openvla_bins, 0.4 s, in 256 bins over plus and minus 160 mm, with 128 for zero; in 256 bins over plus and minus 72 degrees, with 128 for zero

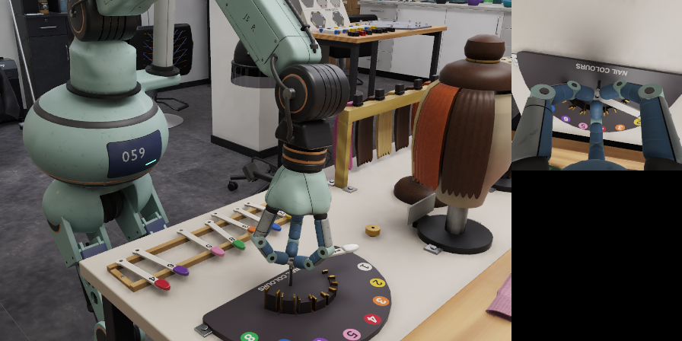R 51 134 750, -9 94 32, 93 -3 36, 11, tips 0 -13 132, 12 6 132, -13 7 132. Base. Camera 448, 1 -93 -36

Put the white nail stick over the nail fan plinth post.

128 135 131 128 128 128 0 128 128 128 128 128 128 128 128 128 128 128 128
